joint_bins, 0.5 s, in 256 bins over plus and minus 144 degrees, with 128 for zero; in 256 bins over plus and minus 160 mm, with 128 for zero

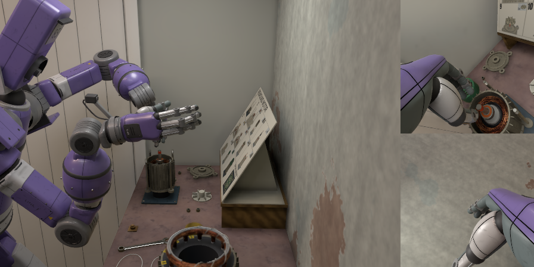R joints 60 -3 15 136 8 -70 80, 545 -237 490, 83 53 18, 52 -85 10, 96, tips 15 -12 123, 21 106 124, 4 106 125, -13 107 122. L joints 137 42 -113 113 78 -105 133, 477 227 226, -5 1 -100, -37 -93 0, 26, tips 15 -26 125, 24 -68 126, 6 -68 126, -10 -40 66. Torso joints 449. Base. Camera 525 -1099 747, 7 93 -35, 100 -8 0

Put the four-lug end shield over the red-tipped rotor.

128 128 128 128 128 128 128 255 128 128 128 128 128 128 128 128 128 128 128 128 128 132 127 126 122 133 116 120 128 135 128 128 121 128 128 121 128 128 128 128 128 128 128 128
